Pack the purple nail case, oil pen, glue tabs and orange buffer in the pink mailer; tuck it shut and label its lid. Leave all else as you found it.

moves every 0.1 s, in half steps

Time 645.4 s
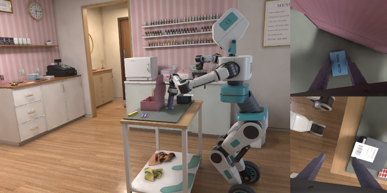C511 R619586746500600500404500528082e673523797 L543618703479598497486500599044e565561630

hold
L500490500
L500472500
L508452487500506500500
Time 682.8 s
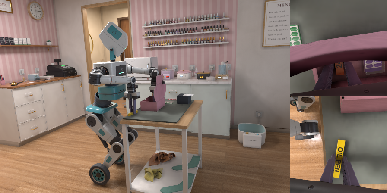C511 R468616671500600500584500446020e411537625 L516615732500600500463500407031e518548807

R519426522500472500500 L500418502
R532414536500452500500e549464511 L501402504500504500500
R542418548500438500500e566458518 L506400511502510500500
R552432560500428500500e584464529 L517412531504526503500
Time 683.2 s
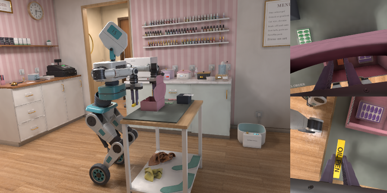C511 R475598679500600500597500477020e420530627 L517594733500600500459500409031e519538808

R561448570500424500500e593472539 L534432561505548507500e503454539
R566464575500424500500e595480547 L547448579507564507500e498444555
R569480577500426500500e594488555 L552456586509572508500e494442556
R571494580500428500500e591494561 L554458585509574506500e489442551
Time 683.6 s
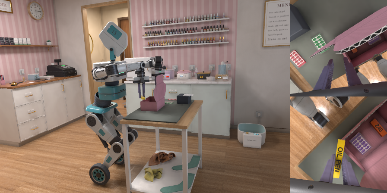C511 R489590695499600500594501534020e442525637 L526581749496600506423501436031e518527819

R571498582502428498500 L559458582509572506500e486444542
R571498582502428498500 L563458578509572504500e484444534
R573500580500428498500 L568460577510574502500e483450529
R566516573500434498500 L570460575510574500500e484458523
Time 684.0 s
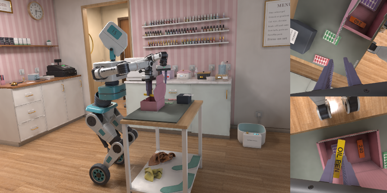C511 R505589713499600500561501579020e460525654 L540572767499599514401500486031e515515827

R552542560500446498500 L571460571510572500500e486470522
R534570537501466496500 L560466560510560500500
R516596515500486498500 L543478542508544499500
R504598501 L526488523504526499500e495488507
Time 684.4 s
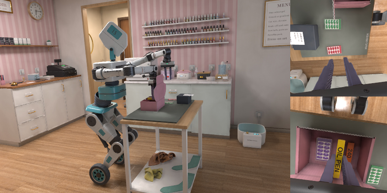C511 R513603722499600499537501593020e467533664 L553565780505598519405499530031e513511831

R500580498 L511494508
R500554498
R500534500
R500516500
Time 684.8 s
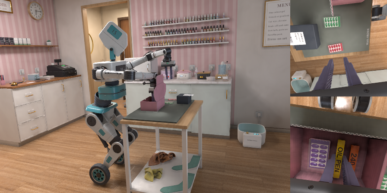C511 R513617722499600499537501593020e467540664 L554564781507598519406500534031e512509832

R500506500
hold
hold
R500500498500500500507
hold
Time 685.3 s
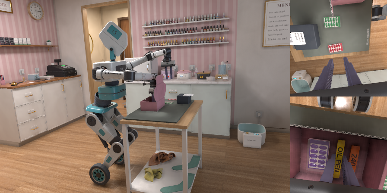C511 R513618722500600500537500593020e467540664 L554564781507598520406500534031e512509832

hold
hold
R500496500 L500500498
R500482500 L494500487
